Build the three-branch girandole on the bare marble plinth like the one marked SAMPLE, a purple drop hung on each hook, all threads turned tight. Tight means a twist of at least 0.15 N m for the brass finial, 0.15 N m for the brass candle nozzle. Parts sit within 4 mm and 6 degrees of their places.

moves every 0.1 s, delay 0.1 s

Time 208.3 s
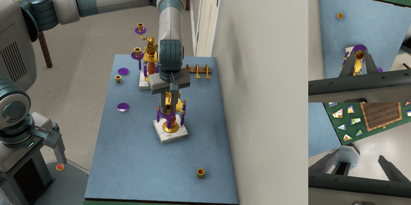C546 R434665344500600500449500414128e370610290 L512708442501600506401502484028e506633523

L500499502501574504500e500499499
L499500501501575504500
L499500501501575504500
L499499501501575504500e501501497
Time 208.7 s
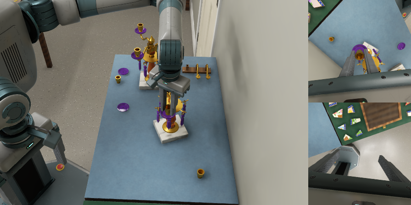C546 R434665344500600500449500414128e370610290 L512708442501600506423497564028e506632523

L500499501501573504500
L500499501501563503500
L499500501500553503500
L499499501500545503500e500498500
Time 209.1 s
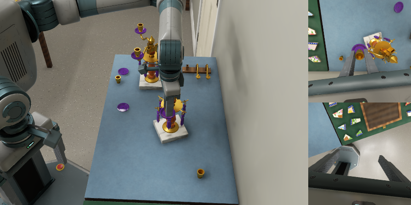C546 R434665344500600500449500414128e370610290 L512708442501600506494494600028e506633523

L499499501500542503500
L500499501501541502500
L499500501501538502500
L500500501501528501500
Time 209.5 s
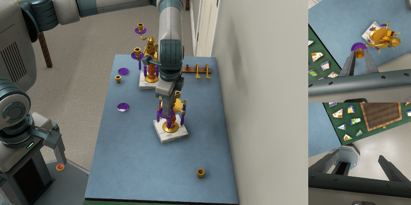C546 R434665344500600500449500414128e370610290 L512708442501600506542494591028e506632523

hold
L500500502
hold
L500500503500501500500
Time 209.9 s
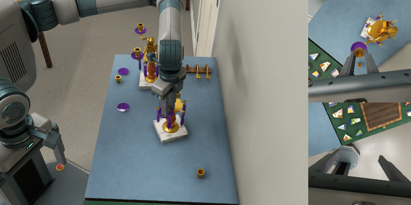C546 R433665344500600500449500414128e370610290 L512708442501600506562495578028e506633522

hold
hold
hold
L500501503500507500500
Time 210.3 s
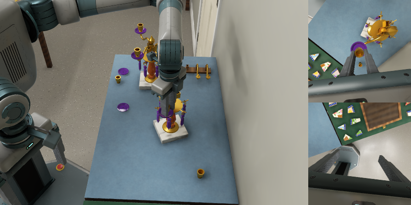C546 R434665344500600500449500414128e370610290 L512708442501600506563495578028e506633523

L500501503501514501500
L500501503501519501500
L500501504501520501500
L500501504501515500500
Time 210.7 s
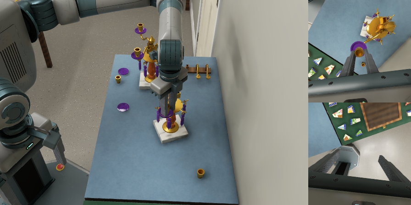C546 R433665344500600500449500414128e370610290 L512708441501600506573495568028e506633523

hold
hold
hold
hold
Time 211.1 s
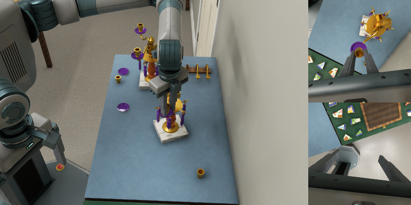C546 R433665344500600500449500414128e370610290 L512708441502600506580495560027e506633522

L500501504500500500513
hold
hold
L499500501
L498494500
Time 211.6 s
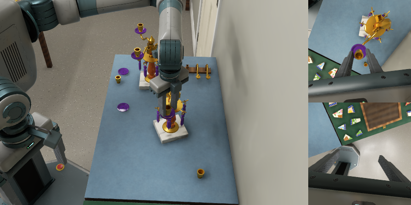C546 R434665345500600500449500414128e370610290 L512708443501600506580495560040e506633523

L498484499
L501475502500498500500e499486501
L505470507500494500500
L513471519500486500500
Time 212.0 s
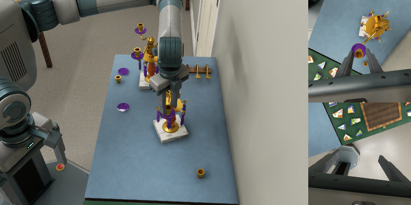C546 R434665344500600500449500414128e370610290 L512705442501600506580495560040e506631523

L522476534500478500500
L530485550499469500500
L533495562499462500500
L534505570499456500500e477506550
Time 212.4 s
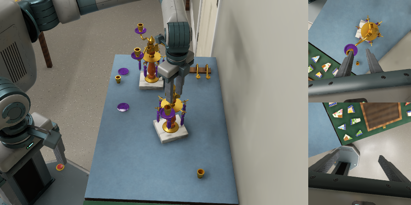C546 R434665344500600500449500414128e370610290 L519697451500600506565496576040e503628531

L532513573499452500500
L530518573499450499500
L527521572500448499500
L525522573500448499500
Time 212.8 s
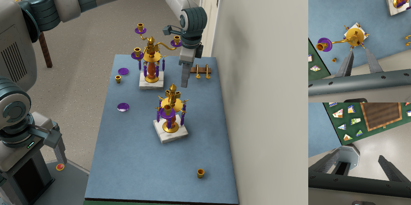C546 R434665345500600500449500414128e370610290 L530700474497600503518497598040e495631549

L524522573500447499500
L523522574500447498500e474508532
L522521575501447498500e475506529
L520522575501448498500e476505526
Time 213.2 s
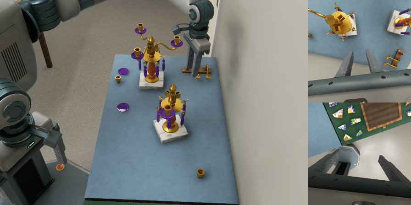C546 R434665345500600500449500414128e370610290 L539707498497600501459498591040e485635562

L518523575501449499500
L517525574501451499500
L516528573501454499500
L515531570501458498500
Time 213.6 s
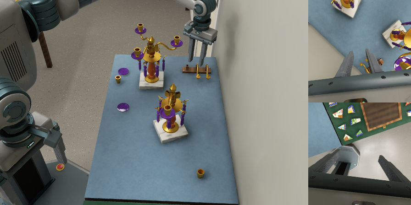C546 R434665345500600500449500414128e370610290 L546715523497600500415498553040e478637571

L514532564501463498500
L513534560501472498500
L512536558501483499500
L512540556
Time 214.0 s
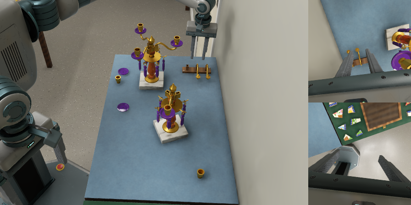C546 R434665345500600500449500414128e370610290 L551726545498600499401498511040e474640574

L512544553
L510545543e516512484
L506543530
L503533516
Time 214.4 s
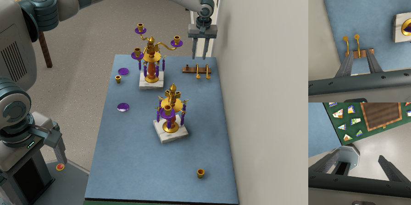C546 R434665345500600500449500414128e370610290 L556741563498600499400498504040e477643571

L500519507
hold
hold
hold
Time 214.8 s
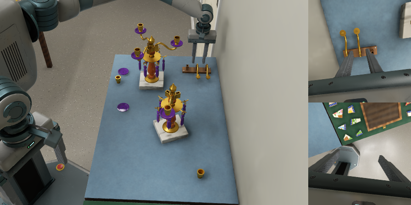C546 R434665345500600500449500414128e370610290 L557750567499600500400499504040e480646568

hold
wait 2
L499498498
hold
hold
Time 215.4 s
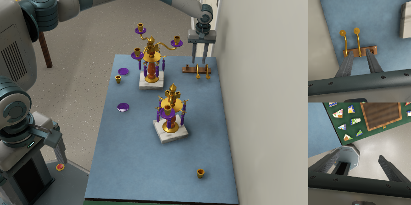C546 R434665345500600500449500414128e370610290 L557750567499600500400499504040e480646568

L498498499
hold
hold
hold
L499511500500500500488
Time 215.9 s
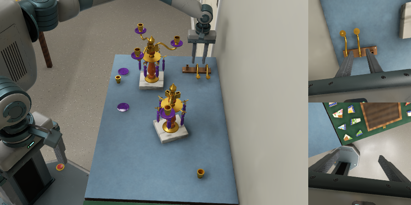C546 R434665345500600500449500414128e370610290 L557750566499600500400499504040e480646568

L499524499
L499530499500501500500
L499526499
L499516500
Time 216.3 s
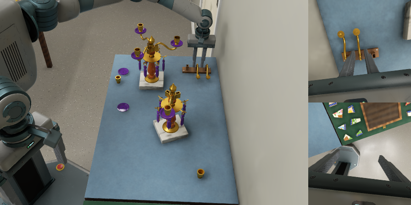C546 R434665345500600500449500414128e370610290 L557757566498600500400498505028e482649566

hold
hold
hold
hold
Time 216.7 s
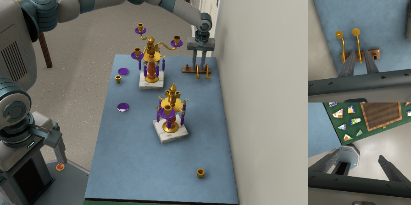C546 R434665345500600500449500414128e370610290 L557760566499600500400499505028e483651564

hold
L499498500500500500472
hold
hold
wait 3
